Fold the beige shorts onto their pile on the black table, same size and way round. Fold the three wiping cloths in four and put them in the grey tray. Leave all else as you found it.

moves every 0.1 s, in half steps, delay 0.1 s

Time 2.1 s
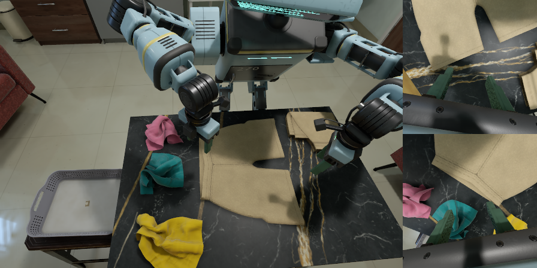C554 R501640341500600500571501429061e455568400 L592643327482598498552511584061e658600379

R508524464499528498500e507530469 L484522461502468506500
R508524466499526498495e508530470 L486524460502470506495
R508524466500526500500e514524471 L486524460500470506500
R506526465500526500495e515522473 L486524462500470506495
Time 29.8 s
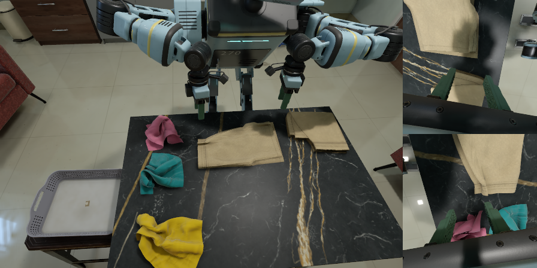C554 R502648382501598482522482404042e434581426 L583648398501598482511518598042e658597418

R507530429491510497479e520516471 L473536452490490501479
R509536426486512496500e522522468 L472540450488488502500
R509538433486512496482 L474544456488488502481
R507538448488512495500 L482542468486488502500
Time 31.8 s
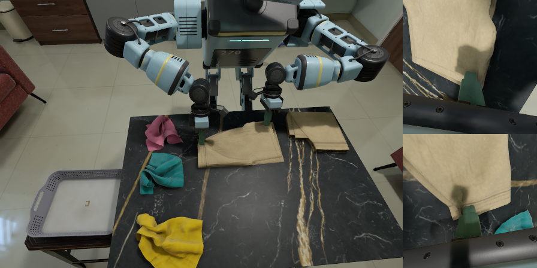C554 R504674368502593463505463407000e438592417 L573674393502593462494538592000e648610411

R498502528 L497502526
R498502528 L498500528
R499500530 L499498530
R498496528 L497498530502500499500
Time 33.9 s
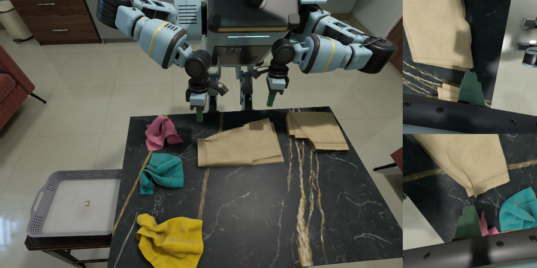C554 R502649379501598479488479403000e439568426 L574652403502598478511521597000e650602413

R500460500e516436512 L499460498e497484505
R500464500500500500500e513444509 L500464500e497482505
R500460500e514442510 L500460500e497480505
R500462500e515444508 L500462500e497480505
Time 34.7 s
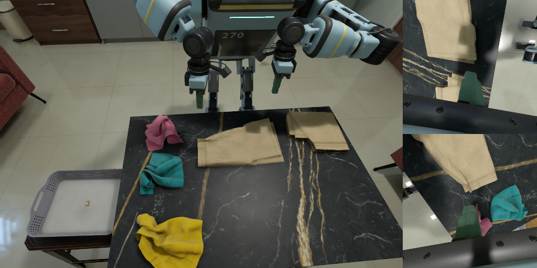C554 R502632379501598479488479403000e446542430 L574635403501598478511521597000e649594415

R500502500e512482498 Le497510503
hold
hold
hold
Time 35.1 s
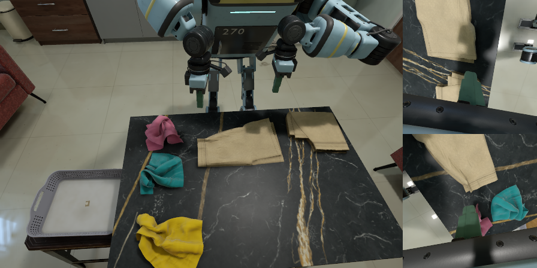C554 R502633379502598480488480403000e447540430 L574635403502598480511520597000e649596415

hold
R500498500 B502503497
B509509490
B517517481
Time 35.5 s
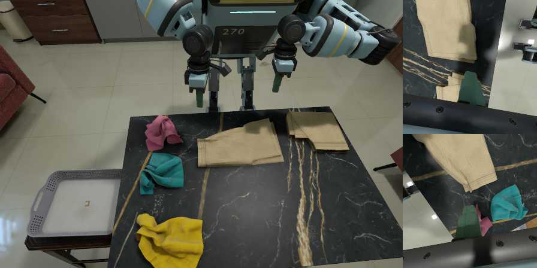C554 R501633379502598479487480403000e448540430 L573635402502598479513521597000e649595413

B524524473
B527528469
B528529468
B526526471
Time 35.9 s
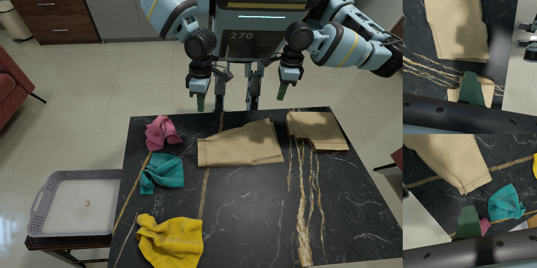C554 R503633372500598479478480405000e453540428 L577635389500598479521520596000e652595394

B520521476
B512513485
hold
hold
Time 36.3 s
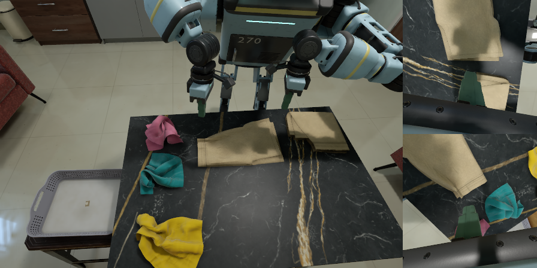C554 R503633369498598480474480406000e456540427 L578635382499598480526520595000e653595383

hold
hold
hold
hold
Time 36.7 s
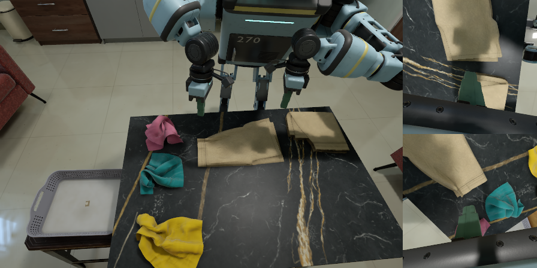C554 R503633369499598480474480406000e456540428 L577635383499598479525520595000e653595384

hold
hold
hold
R493498499500502500500
R484494499498506501500
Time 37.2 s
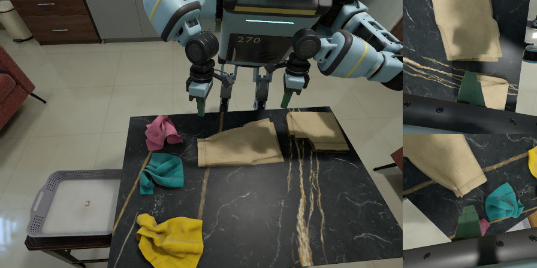C554 R503633369499598479474480406000e456540428 L577635383499598479525520595000e653595384

R473490499498508501500
R465486501497512499500
R454482502496516500500
R446480503496518500500
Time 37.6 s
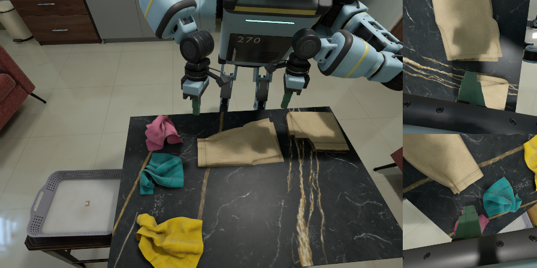C554 R496630369497597478467478408000e452539433 L577635382499598479525520595000e653595384

R439478507495522498500
R434478509496524497500e470496550
R429478514496526495500
R431478517496528495500
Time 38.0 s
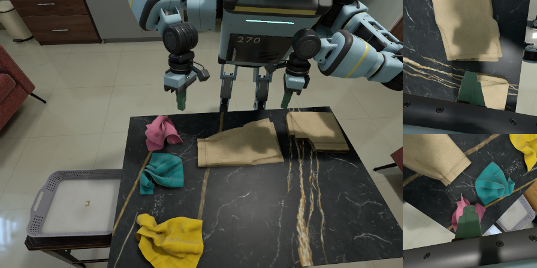C554 R483626371495597475452476416000e445539444 L577635383499598479525520595000e653595384

R429482523495530494500
R431486528496530491500
R433492532496530486500e460526570
R441498535497530484500e461534567
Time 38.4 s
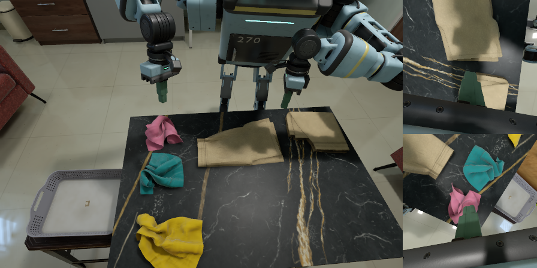C554 R468622377496596473433477430000e436544458 L577635383499598479525520595000e653595384

R451506537499530483500
R462512536498528481500
R473518533499526479500
R486524531500524476500e468572549
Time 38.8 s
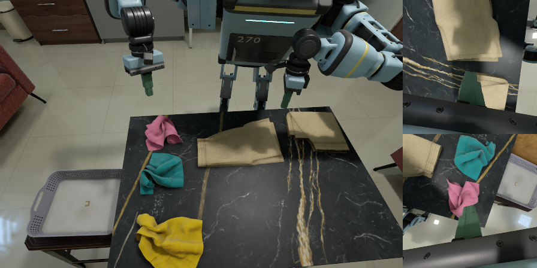C554 R459624384503596471417486446000e428556471 L577635383499598479525520595000e653595384

R499530527501522473500e472582538
R511538523503520474500e475588527
R515542517507518477500e480590514
R519546513510516480500e485594501
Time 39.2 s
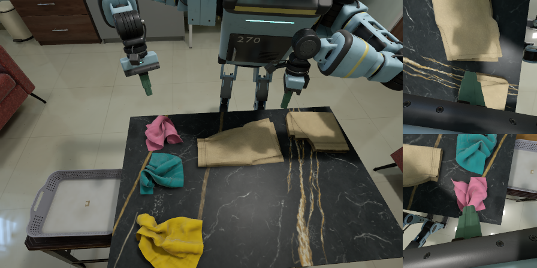C554 R459631390517594470408504460000e422574478 L577635383499598479525520595000e653595384

R529548506511512481500e490594487
R543548502512508483500e496596473
R556542496511506486500e503594461
R566536491510502489500e509584449
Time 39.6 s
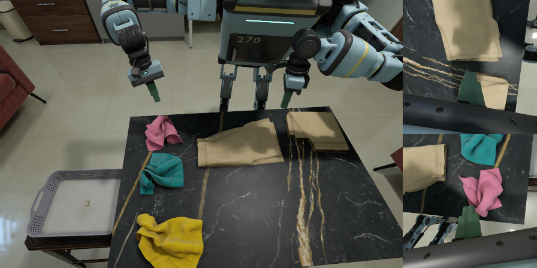C554 R467641391527593476407520469000e421595473 L577635383499598479525520595000e653595384

R575530484511496490500e513572439
R578522483511494495500e517560430
R583516483508492498500e525550422
R583510485505490502500e530542419
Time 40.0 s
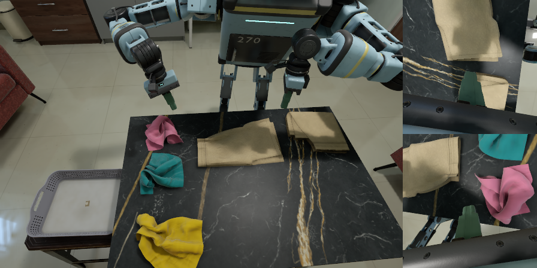C554 R483647387533593484409527469000e425608458 L577635382499598479525520595000e653595384

R579504485505488506500e532532418
R577498485504488509500e536520417
R574494487502488510500e537510420
R568492490499488512500e539502424
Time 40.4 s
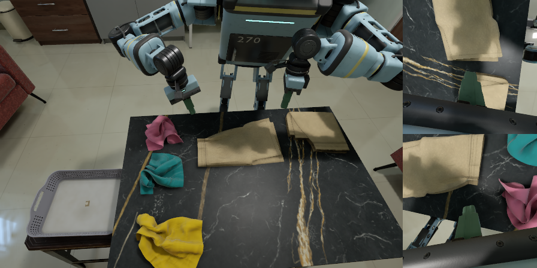C554 R501647384529595490411524462000e432613441 L577635382499598479525520595000e653595384

R561490489498488514500e538494426
R556488491497488517500e540488430
R548486493497490517500e539482437
R541486494494492516500e536480445
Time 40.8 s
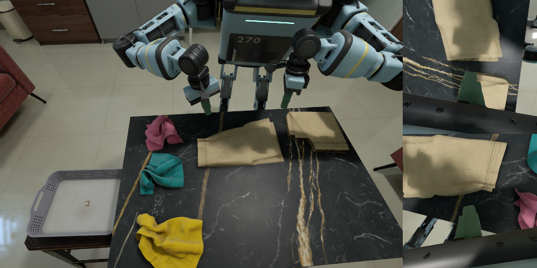C554 R513645382519598491413513453000e441611426 L577635382499598479525520595000e653595384

R536488496493492514500e533480453
R531488496493492514500e531478459
R526488494493494514500e529478464
R521490497494496512500e526478470
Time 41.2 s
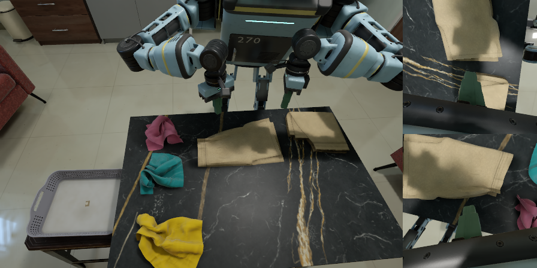C554 R521642381508599487415500448000e448606416 L577635383499598479525520595000e653595384

R516492497495496509500
R513494498495496509500
R508494498496498506500
R504498500
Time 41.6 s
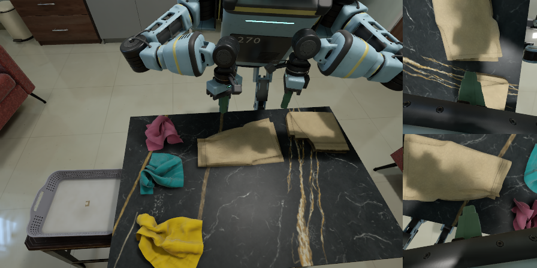C554 R524641380502599483416492446000e452604412 L577635383499598479525520595000e653596384

hold
R500500500
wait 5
R500498500
hold
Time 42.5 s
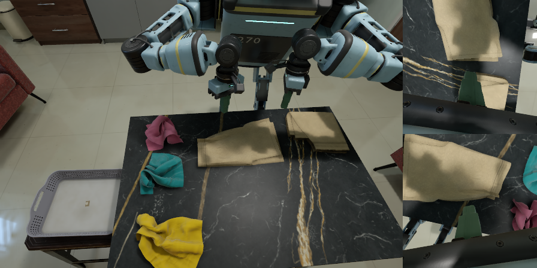C554 R524640380501599483416492446000e452604412 L577635383499598479525520595000e653596384

hold
hold
R501502502498502501500 L501502493502504499500e507492501
R502502504497504499510 L499502485504508500510e510488502
